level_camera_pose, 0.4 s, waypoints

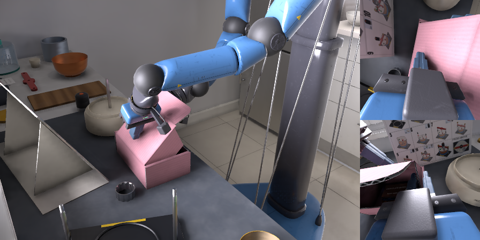R -126 515 953, -82 25 -52, -54 -2 84, 19. L -133 502 833, -27 88 39, 83 0 56, 0. Base. Camera 1421, 0 48 87, 100 1 0
R469629488418525448446498584019 L467625458473588539583500556000 B500500500

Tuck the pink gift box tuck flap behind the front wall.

R477626494418525448446498584019 L467626458
